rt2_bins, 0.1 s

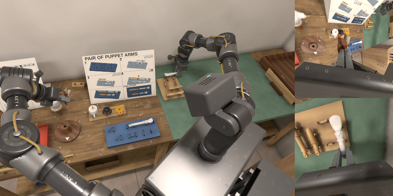R 520 -590 63, 5 8 -100, 85 -53 0, 14. L 650 123 311, -12 -57 -81, -75 -48 45, 2. Base. Camera 49 292 1047, 38 -47 -80, -73 -68 5

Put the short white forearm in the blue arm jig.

0 128 128 119 128 128 128 255 128 128 128 128 128 128 255 128 128 128
